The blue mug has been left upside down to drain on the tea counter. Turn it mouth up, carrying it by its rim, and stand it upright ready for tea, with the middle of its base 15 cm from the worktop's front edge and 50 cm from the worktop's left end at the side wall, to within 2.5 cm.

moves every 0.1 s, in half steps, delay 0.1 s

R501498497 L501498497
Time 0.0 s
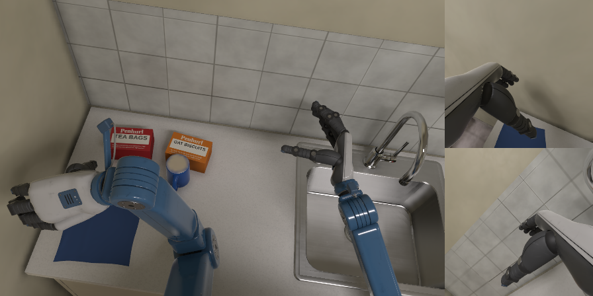C557 R575723415421507561559477578136t521485675i530648677m506649678r482650673l460647646e648789272 L421700356464575555586505551136t521515675i530352677m506351678r482350673l460353646e502762336

L502492504495500504500
L502482514490498511500
L503470527483496521500
L503462540475494528500
L506450552467492539500
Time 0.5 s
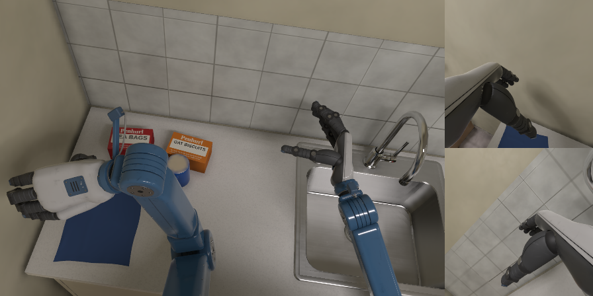C557 R575723415421507561559477578136t521485675i530648677m506649678r482650673l460647646e648789272 L421694362449575542582527551136t521515675i530352677m506351678r482350673l460353646e498764335

L510440563459490546500
L517436567455488553500e437514486
L519436564455486553500e432510489
L520438561458484554500e430506490
L519440557460482553500e431500491
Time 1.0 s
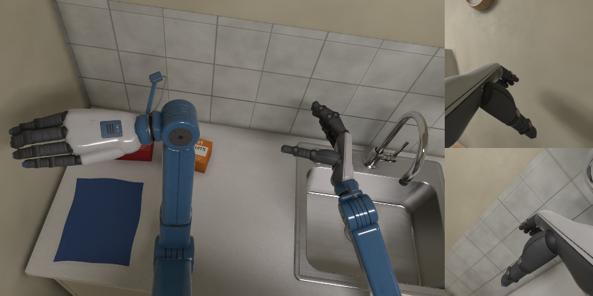C557 R575723415421507561559477578136t521485675i530648677m506649678r482650673l460647646e648789272 L423678375418556508554573541136t521515675i530351677m506351678r482350673l460353646e483766333

L520442555460480553500e429496492
L519444553459476551500e427492493
L518446551459474551500e425486494
L515448548461472550500e422484493
L511450545460470548500e420480492
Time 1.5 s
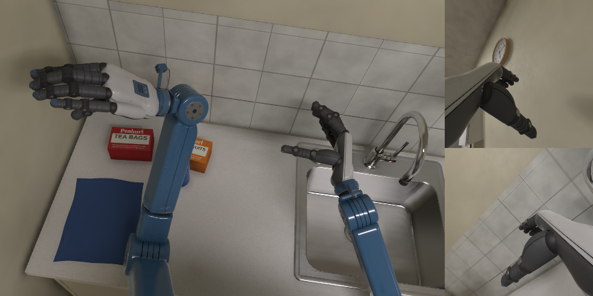C557 R575723415421507561559477578136t521485675i530648677m506649678r482650673l460647646e648789272 L428660389405505470502599512136t521516675i530351677m506351678r482350673l460353646e464763332

L509454544459466546500
L505456541461464546500
L502458539461462546500
L499460538460460544500e411470478
L498466536460458542500
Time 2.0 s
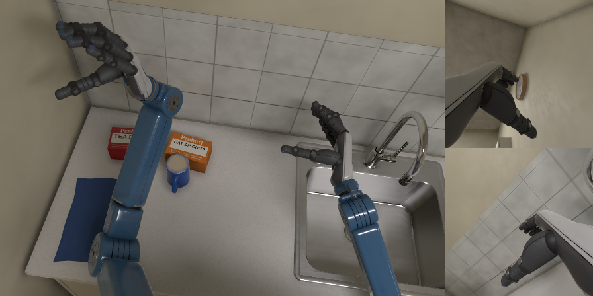C557 R575723415421507561558477578136t521485675i530648677m506649678r482650673l460647646e648789272 L431647400428455447466589471136t521516675i530351677m506351678r482350673l460353646e443756329

L497470532460458542500
L496476530459458540500
L500484524456460539500e427492445
L504494520453462538500e451520434
L510510509450468535500e458536416
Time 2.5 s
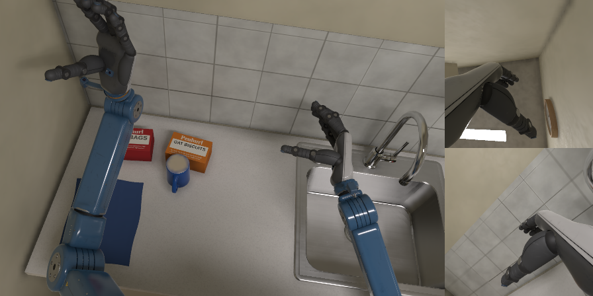C557 R575723415421507561558477578136t521485675i530648677m506649678r482650673l460647646e648789272 L433642408470417453458556428136t521516675i530351677m506351678r482350673l460353646e424754316

L519528498445474529500e454538396
L527542488443484523500e468550387
L531552477446496515500e501568393
L533560475447504508500e527578398
L534570472444512501500e549582399
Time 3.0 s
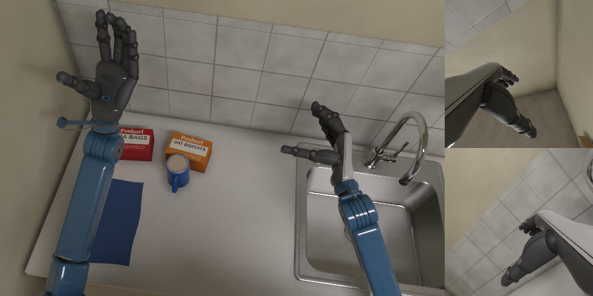C557 R575723415421507561558477578136t521485675i530648677m506649678r482650673l460647646e648789272 L441655407487401498458507409136t521516675i530351677m506351678r482350673l460353646e421770289

L537584470439518492500e562580398
L537596470437520486500
L539600474439522481500e544546413
L539604480441524476500e534532428
L540608487441524471500e530524445
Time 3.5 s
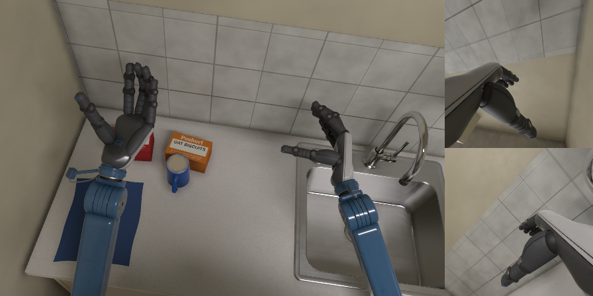C557 R575723415421507561558477578136t521485675i530648677m506649678r482650673l460647646e648789272 L449683404479419555439467428136t521516675i530351677m506351678r482350673l460353646e433785263

L544610491441526469500e530520458
L547610492442524469500e523514472
L550610493442524469500e514508483
L550612493442522469500e506504493
L551608493442522469500e498498505
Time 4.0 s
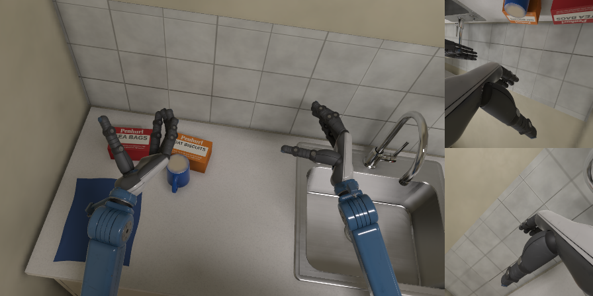C557 R575723415421507561558477578136t521485675i530648677m506649678r482650673l460647646e648789272 L461716403478465591417457464136t521516675i530351677m506351678r482350673l460353646e438788253

L552608490440522468500e489494516
L552604488438520468500e481488526
L549602487436520469500e472484536
L546594486434518470500e466478548
L542584486433518473500e462474558
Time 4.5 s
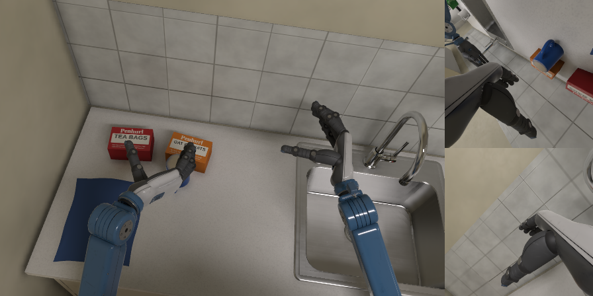C557 R575723415421507561559477578136t521485675i530648677m506649678r482650673l460647646e648789272 L474746399493523597404472499136t521516675i530351677m506351678r482350673l460353646e433786257

L537572484432516475500e461468570
L528560483432516475500e460466577
L515542485436514480500e461462579
L505522487445510485500e466462576
L500508491456508489500
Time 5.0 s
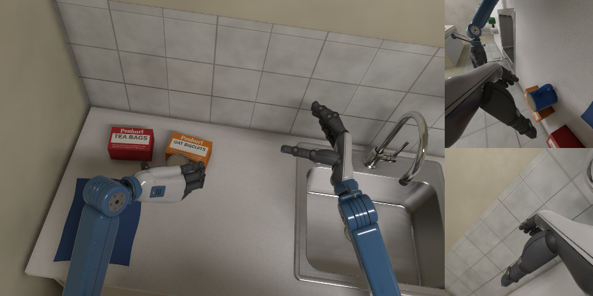C557 R575723415421507561559477578136t521485675i530648677m506649678r482650673l460647646e648789272 L480761393510569572402494519136t521516675i530351677m506351678r482350673l460353646e425778272

L499504494467506490500
L501502497481502496500
hold
hold
hold
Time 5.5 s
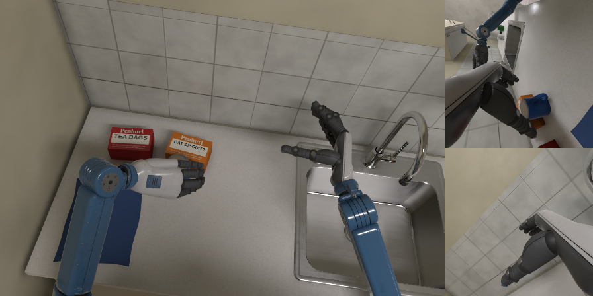C557 R575723415421507561559477578136t521485675i530648677m506649678r482650673l460647646e648789272 L480762393513577563402500521136t521516675i530351677m506351678r482350673l460353646e422775279

hold
hold
L504496498
L503494497
L503494497
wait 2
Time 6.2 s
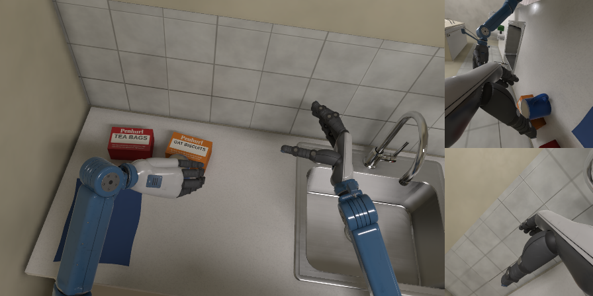C557 R575723415421507561558477578136t521485675i530648677m506649678r482650673l460647646e648789272 L480762393513577563402500521136t521516675i530351677m506351678r482350673l460353646e422774279

L503512507t500499500i500501500m500501500r500501500
L505530517t500496501i500504501m500504500r500504500l500503502
L508552527t500493501i500507501m500508500r500507500l500505503
L509564535t500491501i500509501m500510500r500509500l500507504e527518506
L511572539t500490500i500509500m500510500r500510500l501508504e532520508
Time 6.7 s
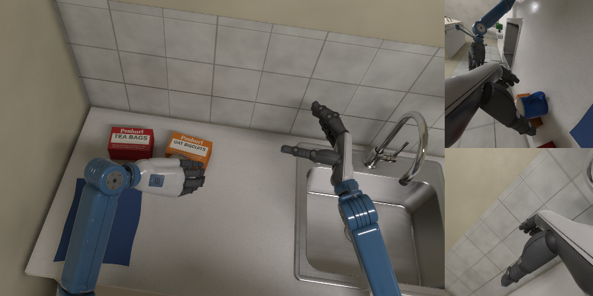C557 R575723415421507561559477578136t521485675i530648677m506649678r482650673l460647646e648789272 L481772398514577562402500522127t522508677i530360678m506359678r482358673l460358649e425777279

L512570541502500499500t500490500i500509500m500510500r500511500l501508504
L510560537t500490500i500509500m500510500r500511500l500509504
L507548532t500490500i500510500m500510500r500510500l500509503
L506534524t500490500i500510500m500510500r500510500l500509502
L505522517t500489500i500510500m500511500r500510500l500509501
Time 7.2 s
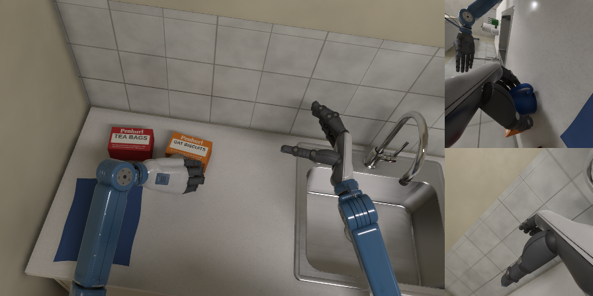C557 R575723415421507561559477578136t521485675i530648677m506649678r482650673l460647646e648789272 L483787408514577562402500522094t522491677i530376678m506376678r482375673l461374655e431779281

L503508507t500489500i500510500m500511500r500510500l500509500
Lt500490500i500511500m500511500r500510500l500509500
L501498497500500500500t500502500i500511500m500510500r500511500l500509500
Li500500499m500510500r500511500
Lt500489499i500503499m500500499r500503500
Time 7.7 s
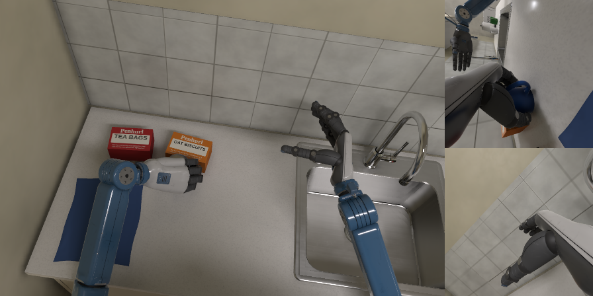C557 R575723415421507561559477578136t521485675i530648677m506649678r482650673l460647646e648789272 L484789409514577563402500522075t521487677i530389678m506392678r482393673l461388655e431780282

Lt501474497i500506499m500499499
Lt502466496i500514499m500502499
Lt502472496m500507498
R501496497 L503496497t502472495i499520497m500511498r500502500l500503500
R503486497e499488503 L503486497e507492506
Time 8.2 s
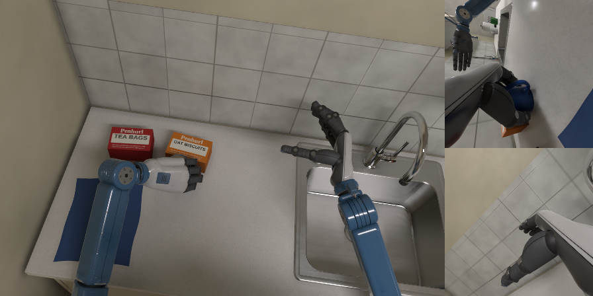C557 R575723415421507561558477578136t521485675i530648677m506649678r482650673l460647646e648789272 L484789409514577562402500522071t522480676i530386678m506388678r482393673l461391655e431780282

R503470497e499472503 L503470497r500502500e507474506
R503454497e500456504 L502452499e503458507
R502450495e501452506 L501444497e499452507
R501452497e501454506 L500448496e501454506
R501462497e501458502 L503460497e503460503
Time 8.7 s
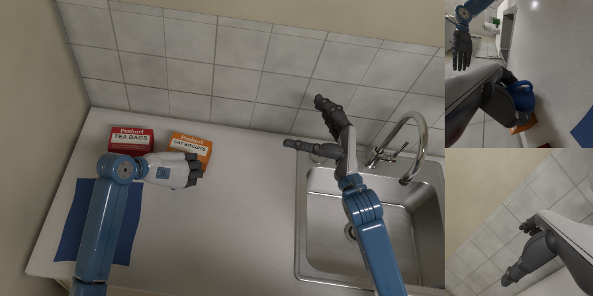C557 R575712415421507561558477578136t521484675i530648677m506649678r482650673l460647646e648780273 L484779409514577563402500522070t522479676i530387678m505389678r482394673l461391655e432770282

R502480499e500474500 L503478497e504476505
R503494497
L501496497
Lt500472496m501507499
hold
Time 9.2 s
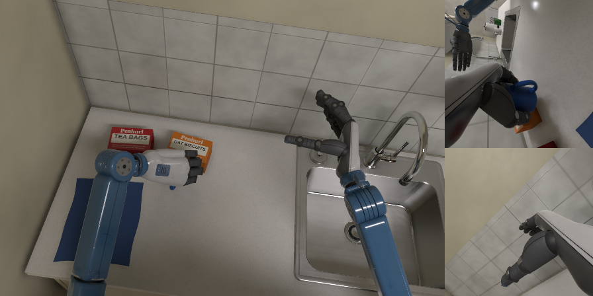C557 R575710415421507561558477578136t521484675i530648677m506649678r482650673l460647646e648777272 L484776409514577563402500522069t522479676i530387678m506390678r482394673l461391655e432768282

Rt500501500i500499500m500499500r500499500l500499500
R495502498496496502500t500504501i500496501m500496500r500496500l500497502 L502488495
R483510501489492505500t500507501i500493501m500492500r500492500l500495503 L501480493
R469518503482488508500t500509501i500491501m500490500r500490500l500493504 L501468493498498496500
R456524504476484511500t500510500i500490500m500490500r500490500l501494503 L500460491498496490500
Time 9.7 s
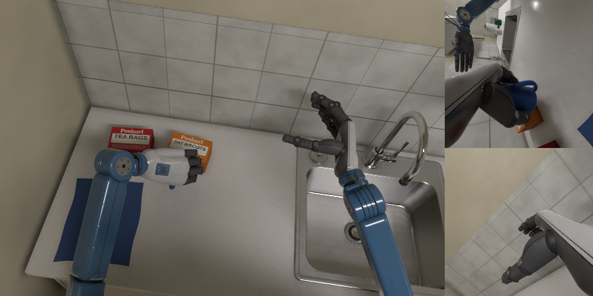C557 R570713416417508555554487583123t522494677i530638678m506639678r482639673l460640650e649776275 L484772408515577562402502521069t522479677i530387678m506390678r482394673l461391655e431767282

R440532507469478514500t500510500i500490500m500490500r500490500l501494503 L501450488495492483500
R427540508461474515500t500510500i500491500m500490500r500490500l500493503 L503444488492490473500
R423542508459472516500t500510500i500491500m500489500r500490500l500491504e510466563 L505442491490484463500
R424542507461474515500t500511500i500490500m500489500r500490500l500492503e506464563 L506444493487482456500
R431538507464476514500t500511500i500490500m500489500r500490500l500492502 L508450492485480452500
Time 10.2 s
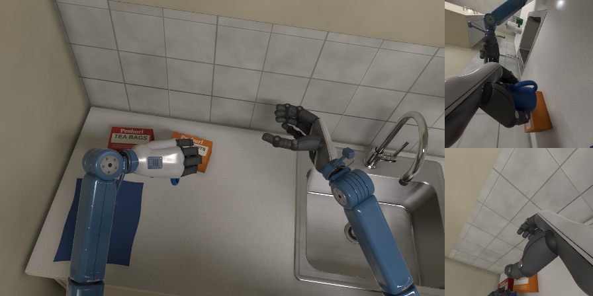C557 R552723418406509534535520591093t522509677i530623678m506623678r482624673l461628655e650769287 L485760406528576559405529509069t522479677i530387678m506390678r482394673l461391655e435770281

R436532504467478510500t500511500i500489500m500490500r500489500l500492500 L508456494487480451500e558532487
R443528504473482508500t500510500i500489500m500490500r500489500l500493499 L508464494488478453500e563536485
R447524504477484508500t500510500i500489500m500490500r500489500l500495498 L508466494488480453500e564534482
R452522501479486507500t500509500i500490500m500489500r500490500l499494499 L507468495488480453500
R454520501481488506500t500509500i500490500m500489500r500490500l499492500 L505472498487478451500
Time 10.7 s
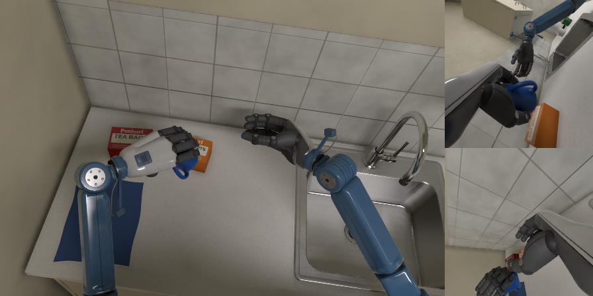C557 R536731419402505517517545588059t522526677i530606678m506606678r482607673l461615655e646765297 L487750405549566557427567486069t521479677i530387678m506390678r482394673l461391655e451778276

R457518502483490505500t500509500i500494500m500495500r500495500l500490500e489478533 L505474498487478451500
R459516501485490505500t500508500i500494500m500495500r500495500l500490500e504470540 L507476497488480453500
R465512500488492503500t500503500m500496500r500496500l500494500e504470538 L507476497488480453500e553520468
R467512499488492503500t500499500i500498500m500499500l500495500e501474532 L507478497488480453500e525514452
R467508499491494504500t500504499i500497499m500499499e505470535 L503480497488478453500e505508443
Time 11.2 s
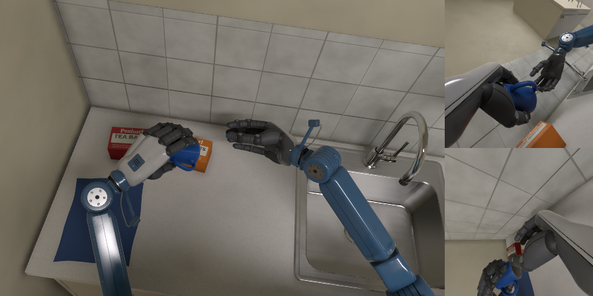C557 R525736419400501508507557582041t522534677i530597678m506598678r482598673l461602655e645759304 L489744406564548560466588466069t521479677i530387678m506390678r482394673l461391655e465784266

R466510498491494504500t499500500i500500499m500499500l500499500e500474530 L502484495488478453500e502508440
R469508499492494501500t499500500i500499500m499500500l500499500 L503484497487478451500e503506442
R471506498494496501500t500504499i500498500m500499500 L503484497487478451500e502504445
R472504497496496500500t501510498i500495499m500498499 L503486497487478451500e499500448
R474506496496498502500t500500501i500502500m500499500 L505488496490478452500e495498450
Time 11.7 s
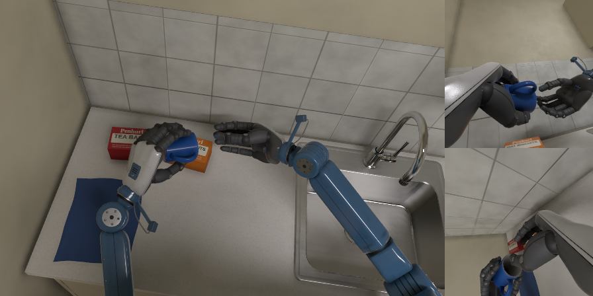C557 R516738419400499503501562578033t522540675i530593677m506596677r482597673l461600655e643756309 L489740406568527568513586451069t520479677i530388678m506390678r482395673l461392655e464785250

R477502497496498502500t500496501 L503490497490478452500e489496455
R476504495m500501501 L503492497488478453500e493498464
R479500496498500501500 L501492497488482457500t503472495e499498474
R483500497498500501500 L503492497491484465500e495496483
R489498496 L504494498492488473500e481494491
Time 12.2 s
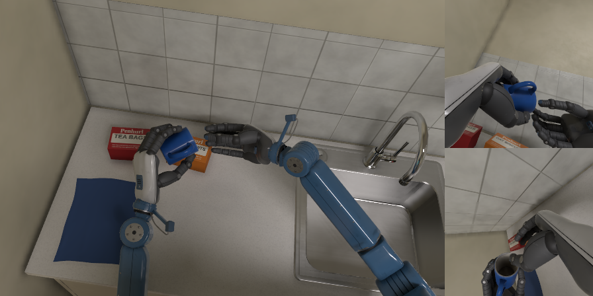C557 R509739419400497501499564577039t521536676i530597678m506597678r482597673l461600655e638756311 L488737407562507578556565449069t520479677i530388678m506390678r482395673l461392655e462784240

R494498496 L504496498494492481500
R497496497 L503494497498494490500
Lt504472495i499519498
hold
hold
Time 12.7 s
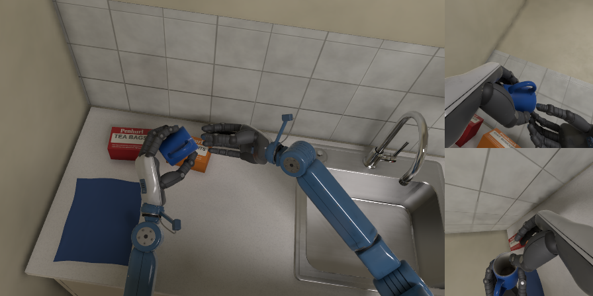C557 R508739419400497502499564577039t521536676i530597678m506597678r482597673l461600655e637756311 L488737407559505580562560450069t521479677i530388678m506390678r482395673l461392655e460784239

R503498497
hold
R502496495
R504494494 L503498497
hold
hold
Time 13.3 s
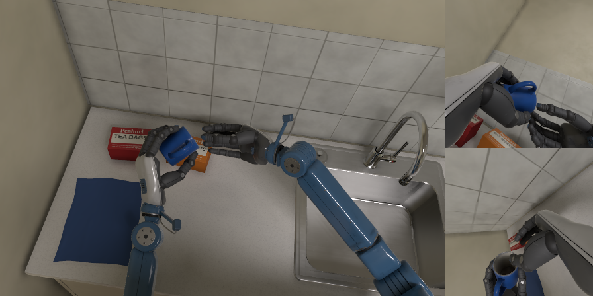C557 R509739418400497502500564577039t521536676i530597678m506597678r482597673l461600655e638756311 L488737407560505580562560450069t521479677i530388678m506390678r482395673l461392655e460784239

hold
R490500498495496504500t500502500i500499500m500497500r500498500l500498500
R478502499491492509500t500505500i500496500m500495500r500495500l500495500 Lt505472495
R457504497486488513500m500494500r500495500l500495500
R445506494484486514500t500504500i500496500m500494500r500495500l500495500
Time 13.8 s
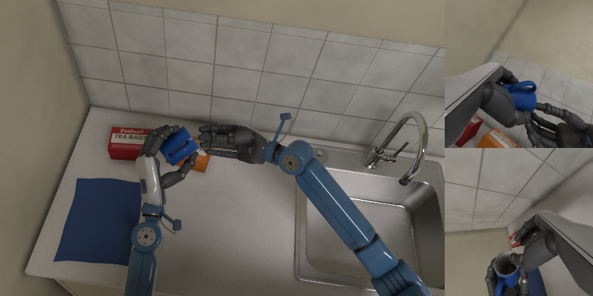C557 R502740418401490495490570571030t522541676i530593678m506591678r482592673l461595655e634755312 L488737407559505580562560450069t522479677i530387678m506390678r482395673l461392655e460784239

R442506488488488512500t500503500i500496500m500494500r500495500l500495500
R452504486492494508500t500503500i500496500m500494500r500495500l500495500
R467504484t500504500i500496500m500494500r500495500l500495500 L502496495
R478502486498500501500t500504500i500496500m500494500r500495500l500495500
Rt500504500i500496500m500494499r500495500l501495500
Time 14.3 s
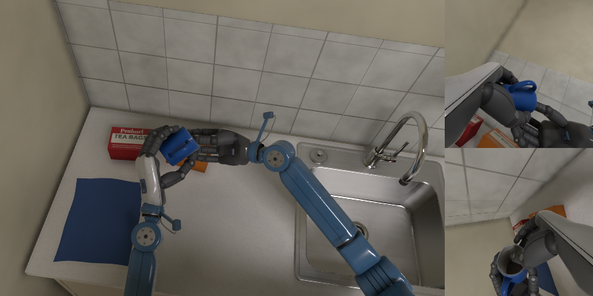C557 R492741416402484492483573567016t522546676i530587678m506581678r482584673l460587655e624756313 L488737406560505580562560450069t523479677i530387678m506390678r482395673l461392655e460784238

R498496496t500504500i500495500m500494499r500495500l501495500 Lt502472495
Rt499504500i500495500m500495500r500495500l500495500
Rt499504500i500495500m500496500r500495500l500496500
Rt500504500i500495500m500497500r500495500l500495500
Rt500504500i500495500m500499500r500495500l500496500
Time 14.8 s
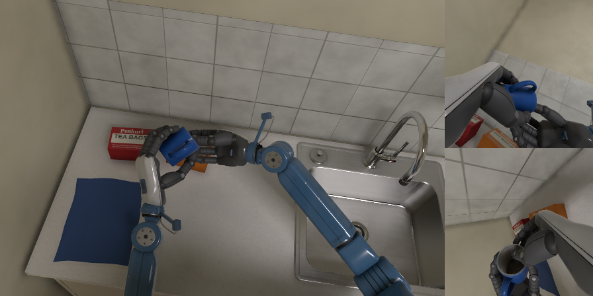C557 R492741416402485492483573567003t521552677i530579678m505575678r482576673l461579655e624756313 L488737406560505580562560450069t522479677i530387678m506390678r482395673l461392655e460784238

Rt500505500i500495500r500497500l500497500
Rt500501500
Rt501509497i500496498m500496498r500497500l500497500
Rt502517493i499492496m501493497l500497500
Rt503524491i499490495m501492496
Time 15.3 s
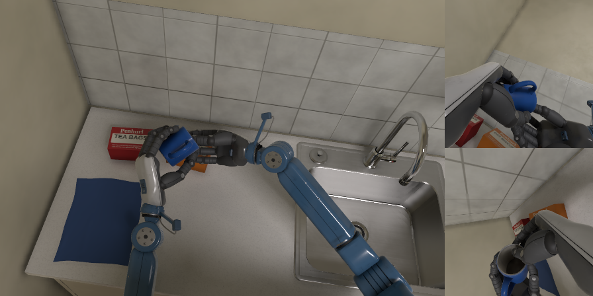C557 R492741416402485492483573567000t521555676i530575677m505575678r482572673l461575655e624756313 L488737406560505580562560450069t522479677i530387678m506390678r482395673l461392655e460784238

Rt503524491i499489496m501491496
Rt503525490i499488495
Ri499487495m500490495r500499500l500499500
hold
hold
hold
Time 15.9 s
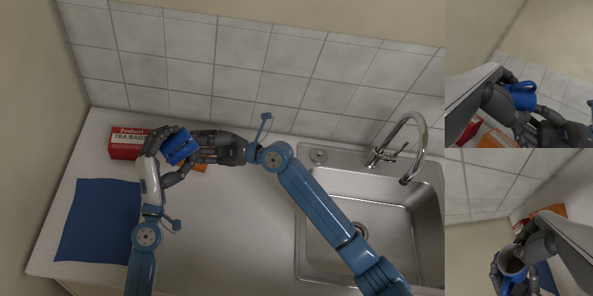C557 R492741416402485492483573567000t521557676i529575677m505575678r482570673l461573655e624756313 L488737406560505580562560450069t522479677i530387678m506390678r482395673l461392655e460784239

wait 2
Lt501486498i500510499m500504499
L500496496t499500500i500501500m500501500
R504496498 L499496494t500501500i500499500m500499500r500499500l500499500
L498496490
L487496475t501499500i500499500m500498500r500498500l500498500
R503496497 L472496456t501500500i500498500r500498500l500498500
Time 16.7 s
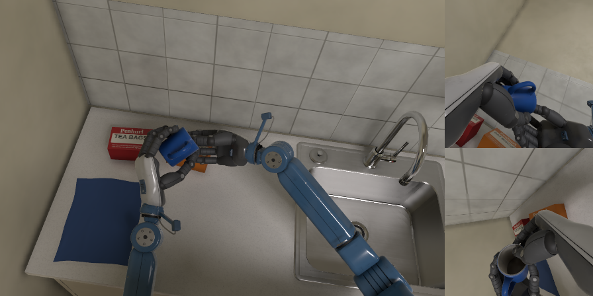C557 R492741416402485492483573567000t520556676i529574677m505575678r482570673l461573655e624756313 L487737406560505580562560450074t521482677i530386678m505388678r482394673l461391655e460784237

R512498497502500495500 L451492428t501504500i500495500m500495500r500494500l500494500e507492436
R522502495507500490500 L431488408t500507500i500492500m501491499r500488500l500490500e507486418
R532504484512500482500 L417478408t499509500i500490500m500489500r500485500l501489501e498482422
R536508467517500475500 L411470423t499509500i500490500m500490500r500486500l501488499e483480442
R536508449523500468500 L419460460t500509500i500490500m500491500r500488500l500490498e446476476
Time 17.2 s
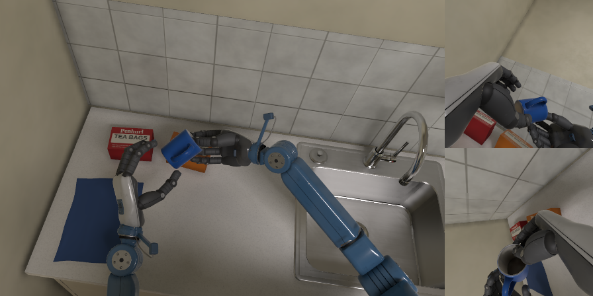C557 R497744413400498491493568573000t520557676i529574677m505576678r482570673l461573655e632755313 L468733385559506580562561450096t521492677i530374678m506375678r482376673l461375655e458779217

R536510434525500463500 L430454494t500509500i500490500m500491500r500489500l499489496e420474507
R534510424526500460500i500488495m502488495 L447458513t500510500i500490500m500490500r500489500l499490496e422476521
R532512418525500458500 L462468513t500510500i500490500m500490500r500490500l500490496e441480520
R527512414525498458500 L482482504500500500500t500510500i500490500m500490500r500490500l500492496e469490514
R525512408526498460500 Lt500510499i500492499m500490500r500490500l500493496
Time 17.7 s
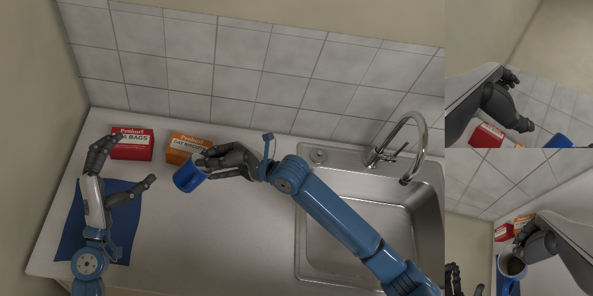C557 R506749394407536498516548586000t521556676i530574677m506576679r482570673l461573655e645754310 L455725386560505580561561449130t521509677i530356678m505359678r482358673l461360649e442773218

R521514403526498460500 L503496497t500507498m500492499r500492500l500493496
R517518401525498458500e513492501 Ll499493496
R511526397524496456500e505492507 Lt500501500m500498500
R507534398523496459500e493498505
R503544409520498465500e486508498
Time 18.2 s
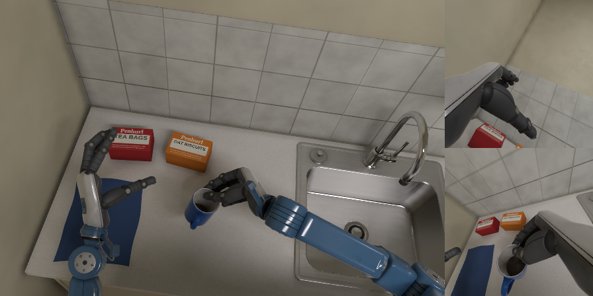C557 R511756373425565509528520594000t521556676i530574677m506575678r482570673l461573655e648755309 L455724386560505580562560450136t521515675i530352677m505351678r482350673l461357648e442773218

R500548426516498471500e484510494
R500548450509498481500e489512490
R499542472502498490500e497512488
R500526489
hold
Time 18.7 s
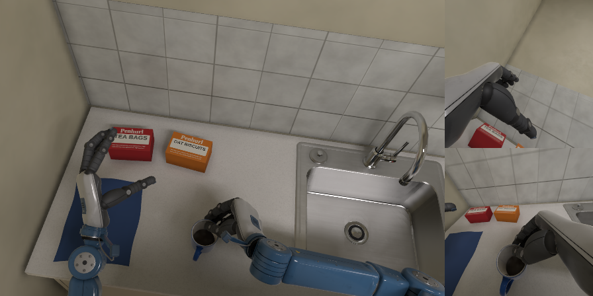C557 R511769360438577516531505595000t521556676i530574677m506575678r482570673l461573655e646758306 L455725386560505580562560450136t521516675i530352677m505351678r482350673l461357648e442773218

R503496497
hold
hold
Rt504525490i499490495m501488493
R501496497
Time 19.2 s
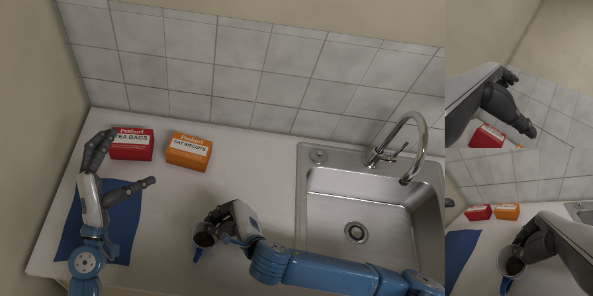C557 R511769360438577516530505595000t521556676i530574677m506575678r482570673l461573655e646758306 L455725386560505580562560450136t521516675i530352677m505351678r482350673l461357648e442773218

hold
R501496497
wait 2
R503494497499500498500
R503492497498500495500
R501488497496500491500
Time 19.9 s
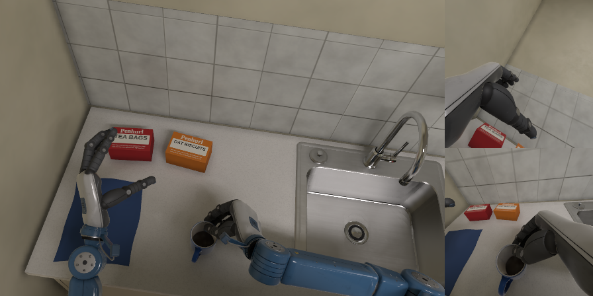C557 R511769359439578515530505595000t522556676i530574677m506575678r482570673l461573655e645757307 L455725386560505580562560450136t521516675i530352677m505351678r482350673l461357648e442773218

R502486499494500487500t504522492i499491497m500488494
R504484498493500484500t503518494i499493498m500489495
R504484498490500483500
R504488498490500483500e468474536
R502492499493500484500t504522492i499491497m501489494
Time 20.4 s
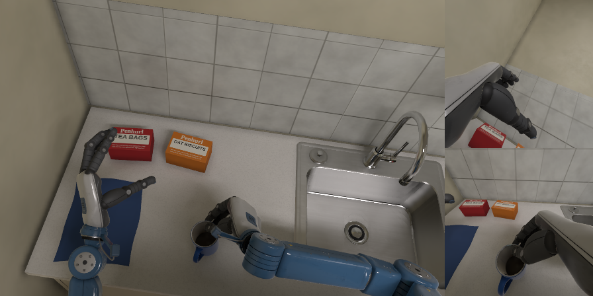C557 R512767359450586510531507595000t522556676i530575677m505575678r482570673l461573655e638753314 L455725386560505580562560450136t521516675i530352677m505351678r482350673l461357648e442773218

R502498499495500489500t503520492i499492497
R504500498495498493500t503517494i499493498m501490495
R504500498t503520493i499492497
R504496498499500498500t503517494i499494497
Rt503520492i500492496m501489494
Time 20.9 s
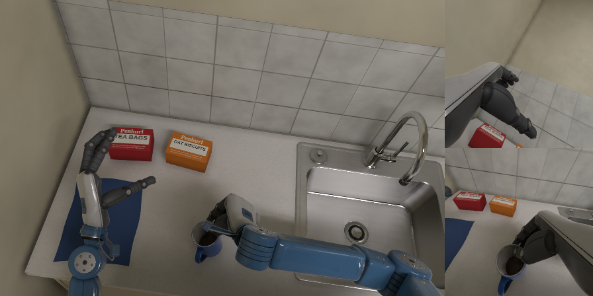C557 R512767359455589507531508595000t521556676i529574677m505575678r482570673l461573655e636751317 L455725386560505580562560450136t521516675i530352677m505351678r482350673l461357648e442773218

Rt504523491i500491496
R501498497t504526490i499489496m501488494
R501502497t504525490
R504504498
R504506498497500499500
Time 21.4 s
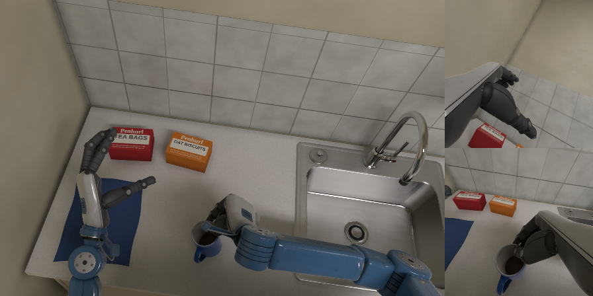C557 R512768359456589507532508595000t521556676i529575677m504574678r482570673l461573655e636751316 L455725386560505580562560450136t521516675i530352677m505351678r482350673l461357648e442773218

R504508498
R503508497
R503508497
R503508497
R503508497
